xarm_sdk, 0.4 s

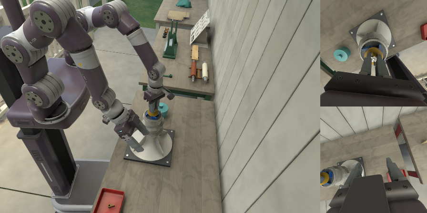R 411 -268 358, 59 -14 -79, -23 -97 0, 73. L 456 -18 292, 0 1 -100, -74 -67 0, 17. Base. Camera 424 -764 988, 6 74 -67, 100 -1 8
right.set_servo_cartesian([410.8, -268.0, 357.8, -180.0, -37.5, -13.1])
right.set_gripper_position(660)
left.set_servo_cartesian([456.0, -17.6, 291.9, -179.8, 0.2, -47.8])
left.set_gripper_position(149)
base.move(0.0, 0.0, 0.0)

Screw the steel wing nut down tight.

right.set_servo_cartesian([410.5, -267.9, 357.9, -180.0, -37.6, -13.1])
left.set_servo_cartesian([456.3, -17.2, 292.0, -179.8, 0.3, -103.7])
left.set_gripper_position(1)
